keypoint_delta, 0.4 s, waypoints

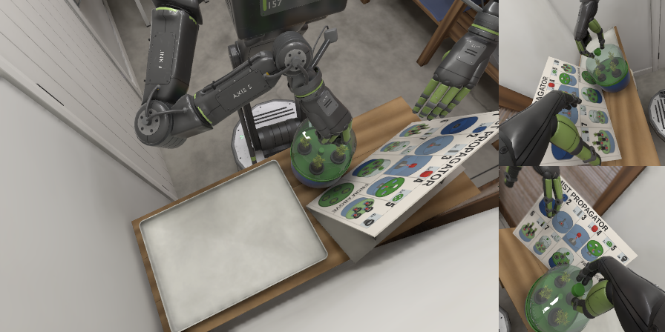R 125 605 320, 0 100 1, 75 1 -66, 31, tips 15 24 125, 24 70 126, 7 69 125, -10 41 61, -21 39 56. L 367 593 405, 1 100 -1, 61 0 80, 96, tips 15 12 123, 21 -106 124, 4 -106 125, -13 -107 122, -28 -104 102. Base. Camera 811, -9 93 37, 100 9 0

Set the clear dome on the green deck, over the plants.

R492469496487500514513500487t500491500i500510500m500510500r500500503l500500503 L500500500 B500500500
